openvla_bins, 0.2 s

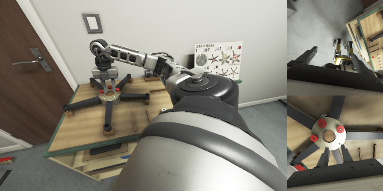R -187 -37 531, -1 79 61, 99 -6 9, 36. L -338 81 -142, 0 74 67, 50 -58 64, 110. Base. Head -60 42. Camera 450, 0 -74 -67

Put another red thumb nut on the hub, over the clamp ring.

162 136 114 117 60 84 91 128 128 128 128 128 128 255 128 128 128 128 128
